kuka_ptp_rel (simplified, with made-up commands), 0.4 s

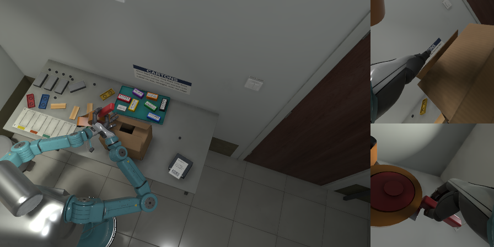R joints 32 60 -12 132 20 -13 2, 511 -221 536, 99 14 -2, -9 73 68, 17, tips 14 29 124, 21 59 125, 4 61 125. L joints 63 -5 -71 79 8 -55 50, 547 -184 222, 36 -24 -90, -74 51 -43, 30, tips 55 -104 74, 27 -144 97, 4 -154 102. Torso joints 349. Base. Camera -32 -604 1758, 41 -2 -91, 13 -99 8

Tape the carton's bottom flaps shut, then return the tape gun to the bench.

R: PTP_REL {A1 27.05, A2 0.65, A3 -22.27, A4 -1.63, A5 3.59, A6 -12.76, A7 -11.26}
R: GRIP(1.1)
R: SET_middle({middle_x -0.6, middle_y 1.0, middle_z 0.6})
L: PTP_REL {A1 -0.02, A2 0.05, A3 0.04, A4 0.04, A5 0.02, A6 0.03, A7 -0.03}
L: GRIP(30.0)
